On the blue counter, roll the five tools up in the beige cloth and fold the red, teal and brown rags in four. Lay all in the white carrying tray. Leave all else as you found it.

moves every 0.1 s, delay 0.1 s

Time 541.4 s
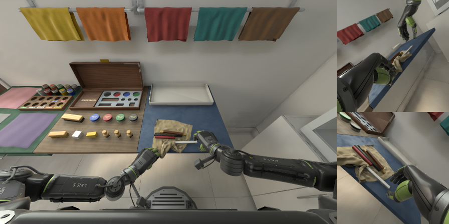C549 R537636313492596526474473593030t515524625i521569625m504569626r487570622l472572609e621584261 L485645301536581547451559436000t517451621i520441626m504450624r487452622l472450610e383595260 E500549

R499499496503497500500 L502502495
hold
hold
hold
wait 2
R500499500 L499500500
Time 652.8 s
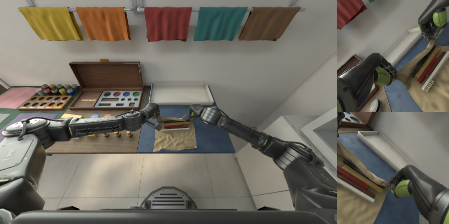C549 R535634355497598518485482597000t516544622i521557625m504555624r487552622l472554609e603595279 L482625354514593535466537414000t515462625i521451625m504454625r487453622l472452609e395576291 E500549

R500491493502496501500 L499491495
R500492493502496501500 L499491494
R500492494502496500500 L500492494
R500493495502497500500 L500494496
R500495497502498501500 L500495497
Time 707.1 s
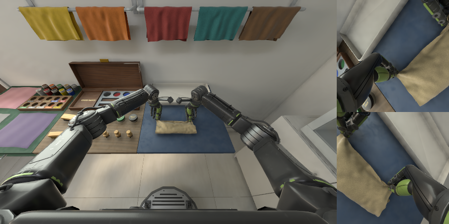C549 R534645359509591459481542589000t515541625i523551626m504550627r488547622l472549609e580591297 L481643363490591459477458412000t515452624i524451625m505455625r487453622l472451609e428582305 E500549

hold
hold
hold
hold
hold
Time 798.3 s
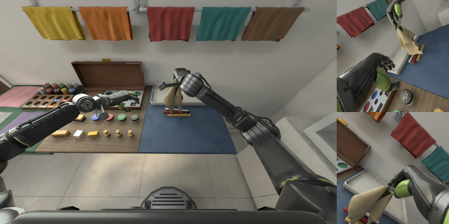C549 R510587376494587549488451586000t515538624i522550626m504549625r488556621l473549609e580587300 L451609357531590530436543436046t515484624i521423625m504423626r487422622l473420609e376575266 E500549

R502488496505500501500
R503489493505500501500
R505487490505501501500
R506487486505500501500
R507486483506500501500
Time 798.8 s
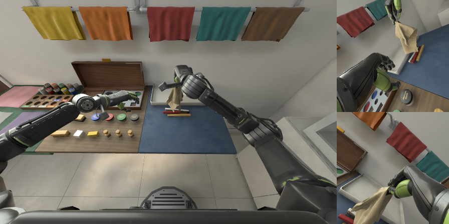C549 R511581373492582557489443581000t515538624i522550626m504549625r488556621l473549609e582588299 L451609357531590530436543436046t515484624i521423625m504423626r487422622l473420609e376575266 E500549

R507486480506500501500
R508487480505500500500e510499495
R508488480505500500500e509497496
R507488481505500501500
R506490483504500501500
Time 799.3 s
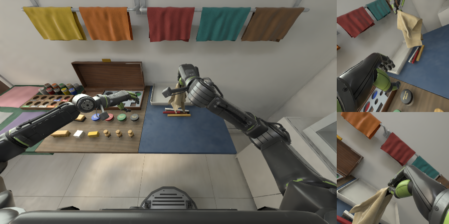C549 R514574364492575565490434575000t515538624i522550626m504549625r488556621l473549609e587588296 L451609357531590530436543437046t515484624i521423625m504423626r487422622l473420609e376575266 E500549

R506491486503500500500
R504494489502500500500
R503496494
hold
R501499499
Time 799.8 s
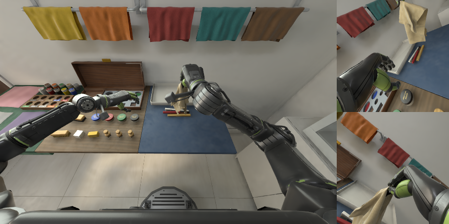C549 R516571358491572569490431571000t515538624i522550626m504549625r488556621l473549609e590589295 L451609357531590530436543437046t515484624i521423625m504423626r487422622l473420609e376575266 E500549

hold
hold
hold
hold
hold
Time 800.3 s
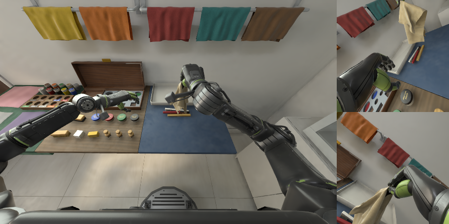C549 R516571358491572569490431571000t515538624i522550626m504549625r488556621l473549609e590589295 L451609357531590530436543437046t515484624i521423625m504423626r487422622l473420609e376575266 E500549

hold
hold
hold
hold
hold
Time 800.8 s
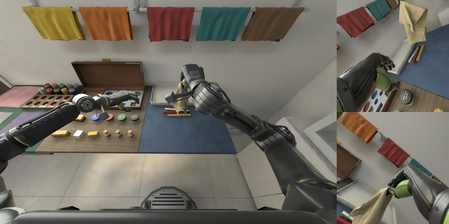C549 R516571358491572569490431571000t515538624i522550626m504549625r488556621l473549609e590589295 L451609357531590530436543437046t515484624i521423625m504423626r487422622l473420609e376575266 E500549

hold
hold
hold
hold
hold
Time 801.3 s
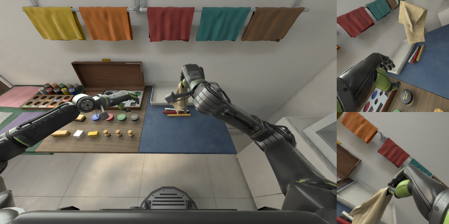C549 R516571358491572569490431571000t515538624i522550626m504549625r488556621l473549609e590589295 L451609357531590530436543436046t515484624i521423625m504423626r487422622l473420609e376575266 E500549

hold
hold
hold
hold
hold
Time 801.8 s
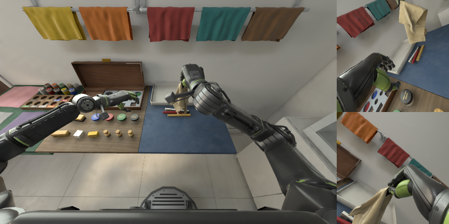C549 R516571358491572569490431571000t515538624i522550626m504549625r488556621l473549609e590589295 L451609357531590530436543436046t515484624i521423625m504423626r487422622l473420609e376575266 E500549

hold
hold
hold
hold
hold
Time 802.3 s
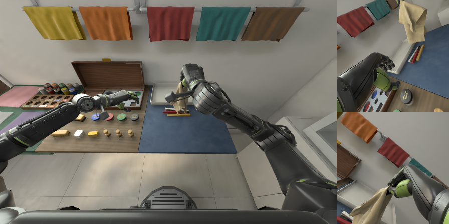C549 R516571358491572569490431571000t515538624i522550626m504549625r488556621l473549609e590589295 L451609357531590530436543436046t515484624i521423625m504423626r487422622l473420609e376575266 E500549

hold
hold
L508500494503501503500t500495500i500505500m500504499r500505500l500505500
L516501488507502505500
L522502483510503507500
L526503480512504508500t500496500i500502500
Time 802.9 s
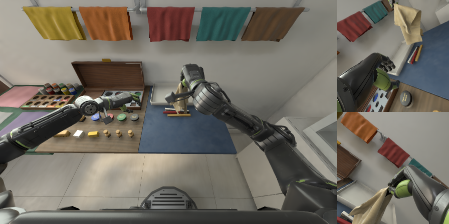C549 R516571358491572569490431571000t515538624i522550626m504549625r488556621l473549609e590589294 L455610354526590536432544441038t515480624i521427625m504427625r487426622l472425609e376576266 E500549

L529504479513505508500t500499500i500501500
L531505478514505509500t500495499i500504499m500501500
L532504478515505510500t500501500i500499500
L532504478516505511500
L532504481516505511500
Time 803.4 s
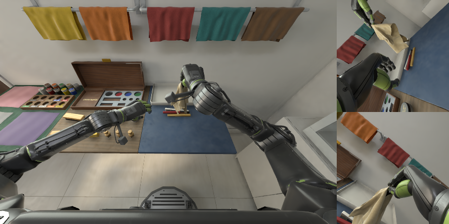C549 R516571358491572569490431571000t515538624i522550626m504549625r488556621l473549609e590589295 L470613344516581556420544458034t515477624i521429625m504428625r487427622l472425609e380585264 E500549

L532503483515505510500
L531503487514505509500
L529502491513504509500
L529501495512503509500
L529500498511503509500
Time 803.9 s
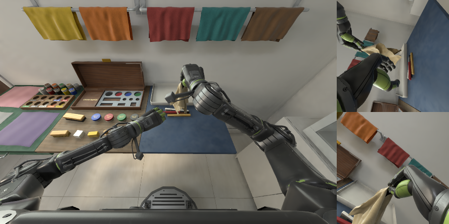C549 R516571358491572569490431571000t515538624i522550626m504549625r488556621l473549609e589589295 L486614338507566575410537476036t515479624i521428625m504428625r487427622l472425609e391601266 E500549

L531501500512503509500
L532500501512504509500
L531501501511504509500
L529500502511503508500
L526500503510502507500
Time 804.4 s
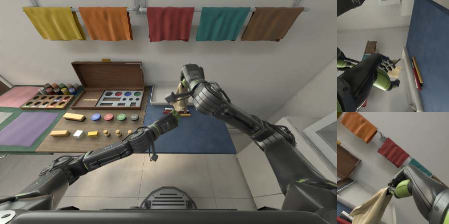C549 R516571358491572569490431571000t515538624i522550626m504549625r488556621l473549609e589589295 L502615339502550587404524489036t515479624i521428625m504428625r487427622l472425609e406610272 E500549

L522500504508502507500
L515500505506502505500
L510500506504501503500
L505500508
L501502510
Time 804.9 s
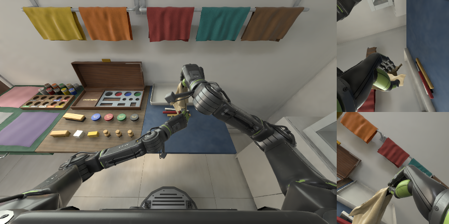C549 R516571358491572569490431571000t515538624i522550626m504549625r488556621l473549609e589589295 L512615343500539592401516493036t515479624i521427625m504428625r487427622l472425609e416612276 E500549

L499504513
L499506516
L500507517
L500507516
L500506513
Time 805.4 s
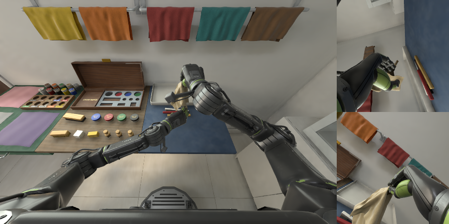C549 R516571358491572569490431571000t515538624i522550626m504549625r488556621l473549609e589589295 L512618351500539592402516493036t515479624i521427625m504428625r487427622l472425609e417611279 E500549

L500504509
L500502504
hold
hold
hold
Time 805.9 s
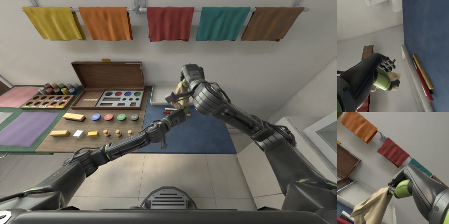C549 R516571358491572569490431571000t515538624i522550626m504549625r488556621l473549609e589589294 L512620355500539592402516493036t515479624i521427625m504428625r487427622l472425609e418611280 E500549

L499499499
hold
L498499499
hold
hold
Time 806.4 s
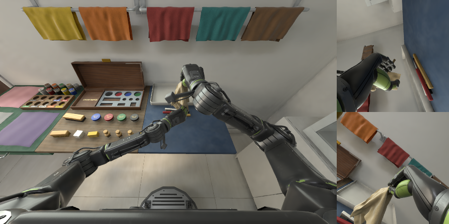C549 R516571358491572569490431571000t515538624i522550626m504549625r488556621l473549609e589589294 L511620355500539592402516493036t515479624i521427625m504428625r487427622l472425609e418611280 E500549

hold
hold
hold
L501499498t500511500i500489500m500489500r500489500l501491500
L502500497
L502500496m500491500
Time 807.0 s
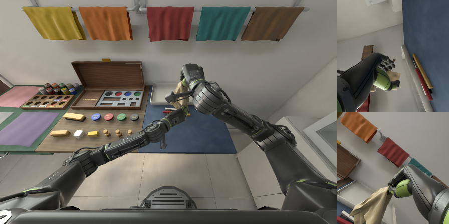C549 R516571358491572569490431571000t515538624i522550626m504549625r488556621l473549609e589589294 L512620355500539592402516493048t515484624i521422625m504422625r487421622l473420609e418611280 E500549

L502500496l499496500
L503500496e501499502
L503500496
L502500498
L501500498
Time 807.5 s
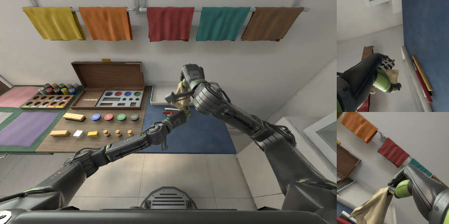C549 R516571358491572569490431571000t515538624i522550626m504549625r488556621l473549609e589589295 L513621353500539592402516493058t515490624i521417625m504417625r487416622l472414609e419611280 E500549

hold
hold
hold
hold
L500499499
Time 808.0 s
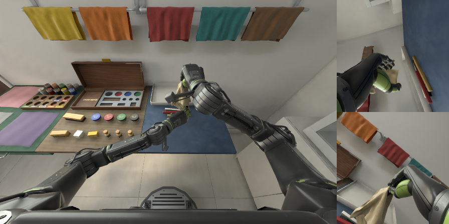C549 R516571358491572569490431571000t515538624i522550626m504549625r488556621l473549609e589589295 L513621353500539592402516493058t515490624i521417625m504417625r487416622l472414609e419612280 E500549

hold
hold
hold
hold
hold
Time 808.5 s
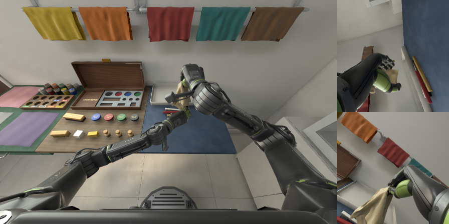C549 R516571358491572569490431571000t515538624i522550626m504549625r488556621l473549609e589589295 L513621353500539592402516493058t515490624i521417625m504417625r487416622l472414609e419612279 E500549

hold
L500499494501501500500
L499500489503501500500
L499502486504500500500
L499502484504499500500
L500502483504500500500
